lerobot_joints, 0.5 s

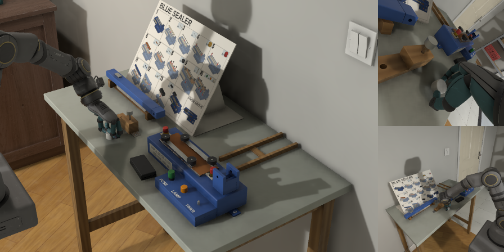R joints -15 21 6 110 -46 62 119, 462 38 9, -1 0 -100, 31 -95 0, 13, tips 14 21 91, 14 55 92, 5 37 55. Torso joints 417. Base. Camera -154 -1374 1018, 45 71 -54, 84 -54 0
{"j1.pos": -15.4, "j2.pos": 20.6, "j3.pos": 5.7, "j4.pos": 109.7, "j5.pos": -45.7, "j6.pos": 61.5, "j7.pos": 119.3, "grip.pos": 16, "thumb_x.pos": 14.2, "thumb_y.pos": 21.1, "thumb_z.pos": 90.6, "index_x.pos": 14.4, "index_y.pos": 55.4, "index_z.pos": 91.8, "middle_x.pos": 5.4, "middle_y.pos": 37.1, "middle_z.pos": 54.7, "t1.pos": 417.3, "forward.pos": 0.0, "left.pos": 0.0, "turn_left.pos": 0.0}

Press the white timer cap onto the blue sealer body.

{"j1.pos": -8.5, "j2.pos": 10.8, "j3.pos": 2.4, "j4.pos": 108.4, "j5.pos": -42.5, "j6.pos": 63.5, "j7.pos": 103.4, "grip.pos": 0, "thumb_x.pos": 15.1, "thumb_y.pos": 35.6, "thumb_z.pos": 85.0, "index_x.pos": 17.4, "index_y.pos": 38.4, "index_z.pos": 82.8, "middle_x.pos": 5.4, "middle_y.pos": 38.0, "middle_z.pos": 52.7, "t1.pos": 417.3, "forward.pos": 0.0, "left.pos": 0.0, "turn_left.pos": 0.0}
